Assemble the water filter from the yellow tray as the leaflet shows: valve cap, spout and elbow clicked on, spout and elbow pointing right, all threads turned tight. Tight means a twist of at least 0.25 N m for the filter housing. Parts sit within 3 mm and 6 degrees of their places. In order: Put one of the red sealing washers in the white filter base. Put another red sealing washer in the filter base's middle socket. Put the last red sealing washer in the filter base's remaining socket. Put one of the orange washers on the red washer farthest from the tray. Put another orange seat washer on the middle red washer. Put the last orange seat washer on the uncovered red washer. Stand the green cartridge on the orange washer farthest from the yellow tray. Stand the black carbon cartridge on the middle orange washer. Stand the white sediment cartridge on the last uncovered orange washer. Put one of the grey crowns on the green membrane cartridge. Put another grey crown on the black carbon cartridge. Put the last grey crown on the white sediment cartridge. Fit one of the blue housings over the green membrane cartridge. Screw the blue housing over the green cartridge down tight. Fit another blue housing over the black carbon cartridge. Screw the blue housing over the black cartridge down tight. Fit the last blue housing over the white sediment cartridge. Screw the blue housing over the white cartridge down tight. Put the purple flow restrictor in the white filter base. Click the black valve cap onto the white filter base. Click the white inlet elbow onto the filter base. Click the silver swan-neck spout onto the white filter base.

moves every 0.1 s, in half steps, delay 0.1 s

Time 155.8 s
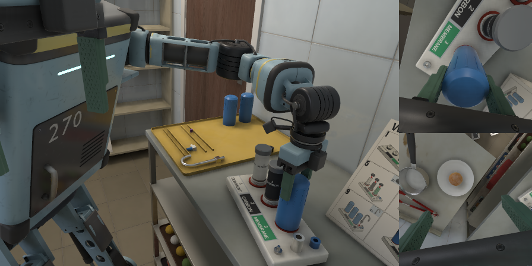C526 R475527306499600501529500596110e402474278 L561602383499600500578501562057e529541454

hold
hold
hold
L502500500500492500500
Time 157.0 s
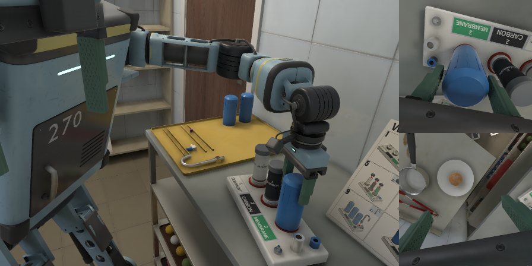C526 R475527306499600501529500596110e402474278 L561602383500600500468500595067e529540453

L500500500500396500500
L500500502500396500500
L500500500498396498500
L500500500498396498500
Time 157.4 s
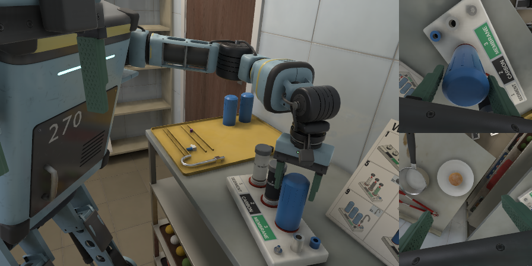C526 R475527306499600501529500596110e402474278 L561602384500600500410500544067e529541453

L498500500500398500500
L498500500500396500500
L500500500500396500500
L500500500500398500500
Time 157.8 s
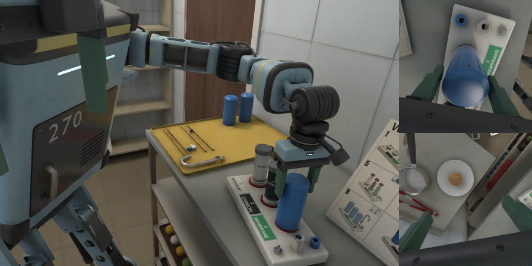C526 R475527306499600501529500596110e402474278 L561602383500600500406500466067e529542454

L500500500500396498500
L498500500500396498500e500498502
L498500500498396498500
L500500500498396500500
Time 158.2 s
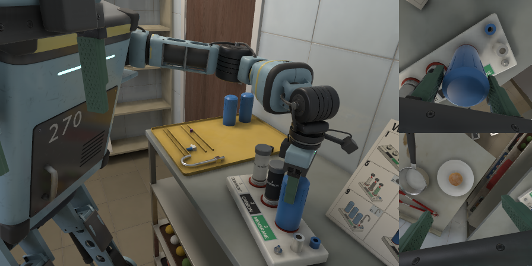C526 R475527306499600501529500596110e402474278 L561602383500600500457500410067e529543453

L500502500500396500500
L500502500500396500500
L500500498500396500500
L500498498500396500500
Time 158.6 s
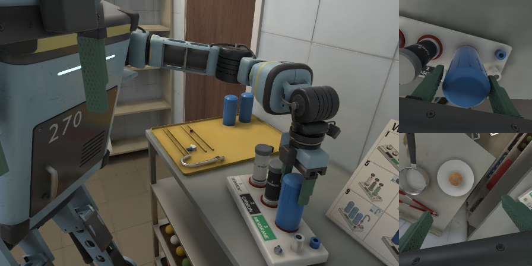C526 R475527306499600501529500596110e402474278 L561602383500600500535500406067e529544454

L500500498500396498500
L500500500500396498500
L500500500498396500500
L502500500498402500500e500498502
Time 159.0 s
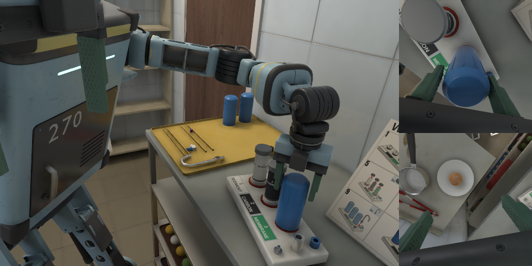C526 R475527306499600501529500596110e402474278 L561602383500600500591500459067e528545453

L500502502500440500500
L500500500
hold
L500498500500500500480
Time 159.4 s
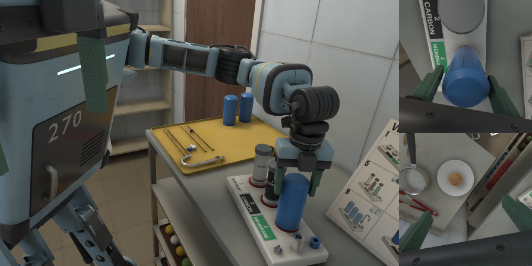C526 R475528306499600501529500596110e402474278 L561602383500600500600500495067e528545453

L500498500
hold
hold
L500500500500508500500
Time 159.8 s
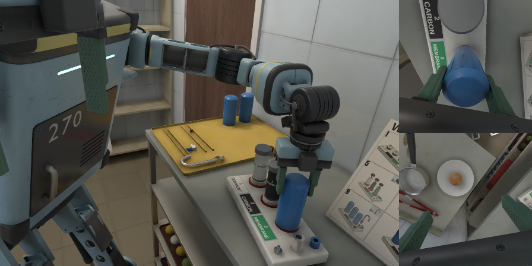C526 R475527306499600501529500596110e402474278 L561602383500600500600500495058e528545453

L500500500500546500500
L500500500502586500500
L498500500502602500500
L498500500502608500500
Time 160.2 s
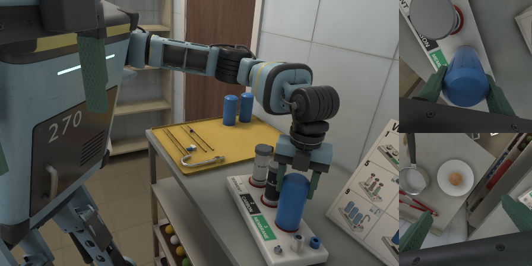C526 R475527306499600501529500596110e402474278 L561602383500600500588500453058e528544454

L498500502502608500500
L498500502502608500500
L498500502502608500500
L500500502504606501500
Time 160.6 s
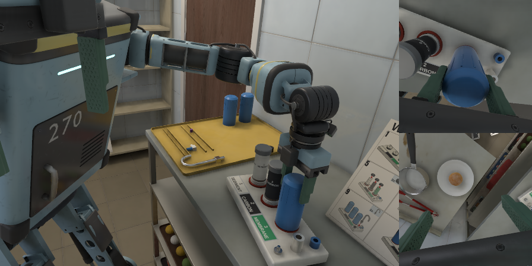C526 R475528306499600501529500596110e402474278 L561602383500600499526499403058e529544454

L500500502504606501500
L500500502504606501500
L500500502504608499500
L500500502504608499500
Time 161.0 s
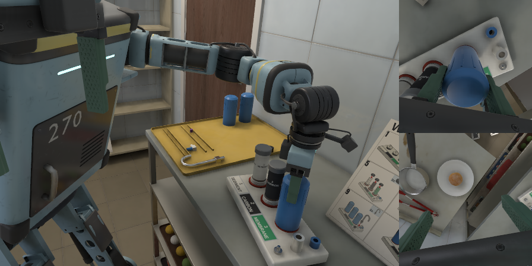C526 R475527306499600501529500596110e402474278 L561602383500600499448499415058e529543454

L500500502504608499500
L500500502504606499500
L500500502504608499500
L500500502502606498500
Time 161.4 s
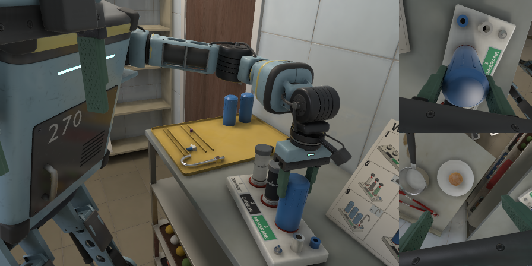C526 R475527306499600501529500596110e402474278 L561602383499600499402499480058e529543454

L502500502502608498500
L502500502502608498500
L502500502502606498500
L502500500500600498500
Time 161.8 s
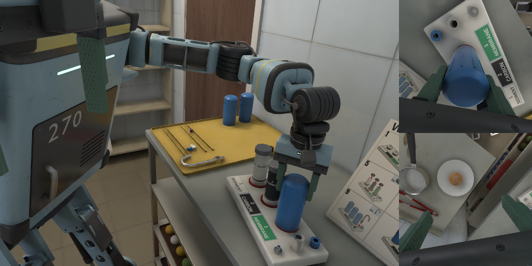C526 R475528306499600501529500596110e402474278 L561602383499600500418499558058e529542454

L502500500500562498500
hold
L502500502500506498500
hold
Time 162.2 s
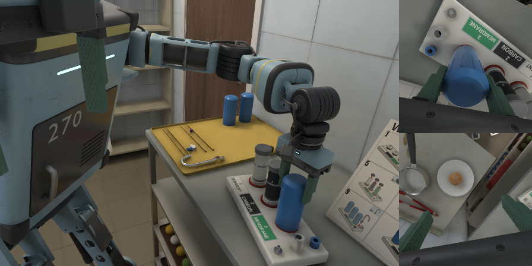C526 R475527306499600501529500596110e402474278 L561602383499600500444500583058e529542453

hold
L502500502500518498500
L502500500500532498500
L500500500500526500500
L500500500500514500500
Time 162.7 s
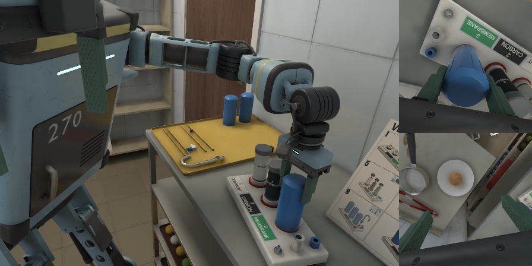C526 R475527306499600501529500596110e402474278 L561602383500600500452500588058e529542453

hold
hold
L498500500500506500510
hold
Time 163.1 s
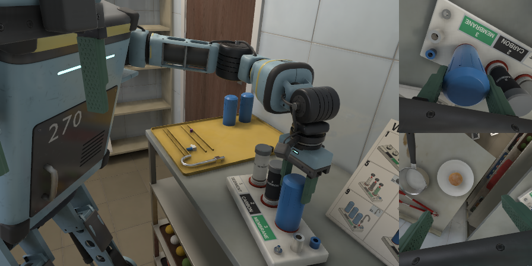C526 R475527306499600501529500596110e402474278 L561602383500600500455500589058e529542454

hold
hold
hold
hold
L500480500
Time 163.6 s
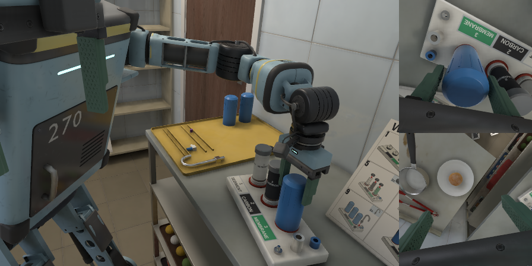C526 R475527306499600501529500596110e402474278 L561602383500600500457500590067e529542454

L500458502
L501434506
L498426518500500500509
L500440551500496500500
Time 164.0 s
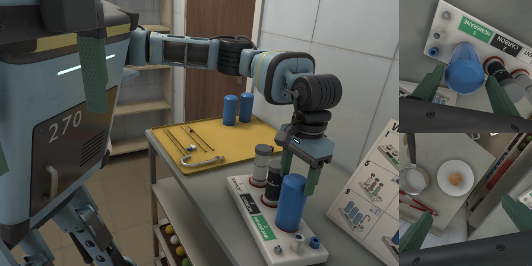C526 R475527306499600501529500596110e402474278 L561594384500600500457500590067e529538455

L500466586500492502500e498478579
L501484602500490502500
L499492604500488500500
L499496602500486500500
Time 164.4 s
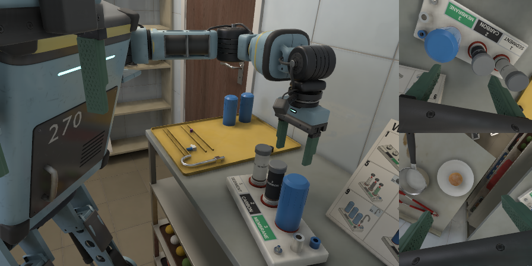C526 R475528306499600501529499596110e402474278 L561585400500600500453500588076e528533470

L499500602502486500500
L499502602502486502500
L501500604500484502500
L499500604500482500500
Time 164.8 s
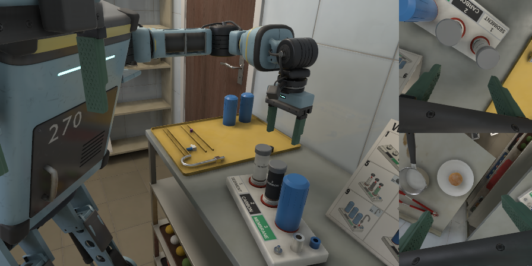C526 R475527306499600501529499596110e402474278 L561584423500600500444500583076e522533490

L498500606500482500500
L499500604500482500500
L499502604502482502500e455494560
L501502602502482502500
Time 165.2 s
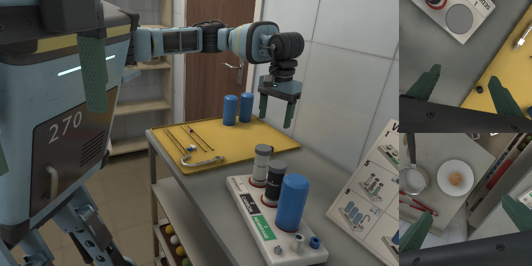C526 R475527306499600501529499596110e402474278 L560584446501600499433501574076e512534507

L501500602500482500500
L499500604500482500500
L499500604500480500500
L499500604500480500500
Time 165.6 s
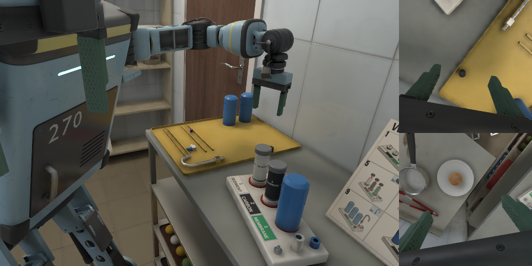C526 R475528306499600501529499596110e402474278 L560584469500600500423500564076e501534519

L499500602502482500500
L501500604502482500500
L501500604500482500500
L499500602500482500500
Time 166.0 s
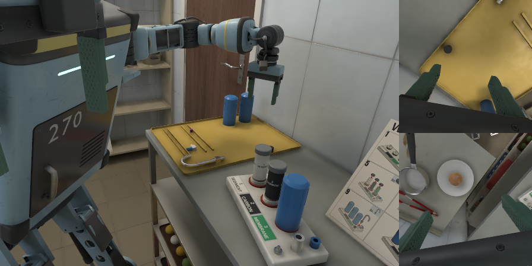C526 R475527306499600501529499596110e402474278 L560584492500600500415500552076e491534526

L499500604500482500500
L499500602500484500500
L499500604502484500500
L499500602502486500500
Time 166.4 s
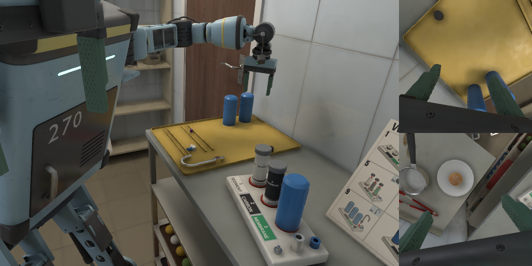C526 R475527306499600501529499596110e402474278 L560584515500600499408500540076e484534530

L501502602500486498500
L501504604500486498500
L499508602502488500500
L499522594502490500500
